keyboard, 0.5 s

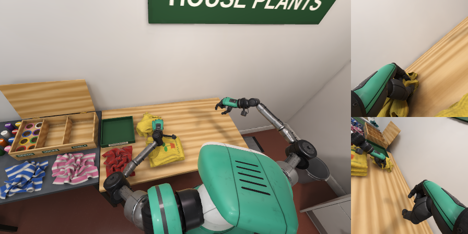R 375 766 719, -23 96 14, -83 -27 48, 21, tips 15 22 124, 15 72 125, 7 43 74, -10 41 66, -22 39 60. L -18 949 700, -3 86 50, 4 50 -86, 0, tips 16 -42 122, 16 -59 124, 7 -45 62, -10 -43 56, -22 -42 51. Base. Camera 971, 8 76 64, 99 -10 0

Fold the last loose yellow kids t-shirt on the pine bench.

L> d1 r22 w1 k1
